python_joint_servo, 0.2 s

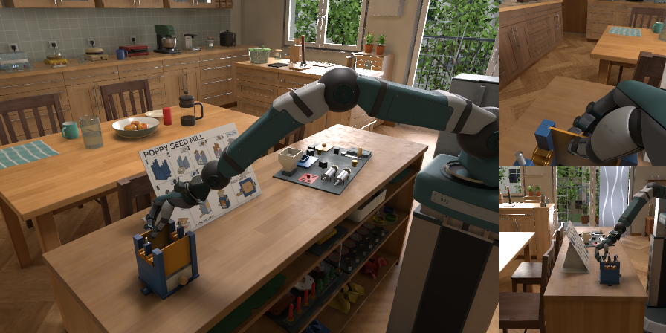R joints 52 69 65 -3 55, 566 -596 930, 61 1 -79, -5 -100 -5, 0, tips 15 41 125, 23 53 125, 6 54 125. Torso joints 739. Base. Camera 962 108 1474, -67 -61 -42, -67 74 1
arm.servo_j([0.914, 1.199, 1.141, -0.048, 0.954])
arm.gripper.move(0.000)
arm.move_thumb(0.015, 0.041, 0.125)
arm.move_index(0.023, 0.053, 0.125)
arm.move_middle(0.006, 0.054, 0.125)
torso.move(0.739)
base.move(0.000, 0.000, 0.000)

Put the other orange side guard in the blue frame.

arm.servo_j([0.914, 1.199, 1.141, -0.048, 0.956])
arm.move_thumb(0.014, 0.040, 0.125)
arm.move_index(0.023, 0.054, 0.125)
arm.move_middle(0.006, 0.055, 0.125)
